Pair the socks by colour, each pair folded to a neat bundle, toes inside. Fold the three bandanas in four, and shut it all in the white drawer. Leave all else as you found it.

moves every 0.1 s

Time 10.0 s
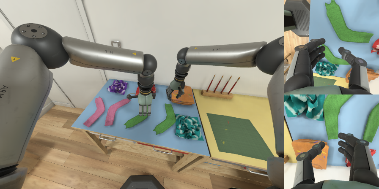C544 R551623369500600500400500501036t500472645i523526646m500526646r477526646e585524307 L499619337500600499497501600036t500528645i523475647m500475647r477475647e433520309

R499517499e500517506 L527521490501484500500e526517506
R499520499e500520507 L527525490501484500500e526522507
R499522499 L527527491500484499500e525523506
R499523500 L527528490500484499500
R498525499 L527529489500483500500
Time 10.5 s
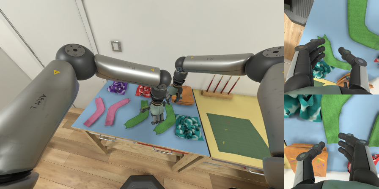C544 R551636370500600500400500502036t500473645i523526646m500526646r477526646e585532310 L514634332500600500466500594036t500528645i523475647m500475647r477475647e447531312

R498525499500501500500 L526530489501484500500
R498525499e498523506 L525530489501485499500
R499520499e500521504 L519524491500488499500
R500514499 L513516494500491500500
R499506499 L506508496
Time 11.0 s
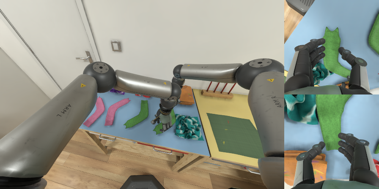C544 R550647370500600500400500503036t500473645i523526646m500526646r477526646e585541312 L525647328499600499445500584036t500528645i523475647m500475647r477475647e459544312

R498501498
hold
L499499499
hold
R500499499
hold
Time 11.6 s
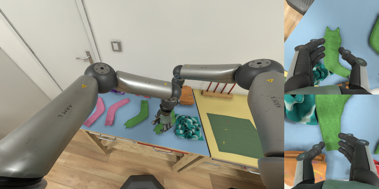C544 R550647370500600500400500503036t500473645i523526646m500526646r477526646e585542312 L526647328500600500445500584036t500528645i523475647m500475647r477475647e460544312

R500498498 L498498498
hold
hold
hold
R499501499 L500501499
R499504499 L499504499
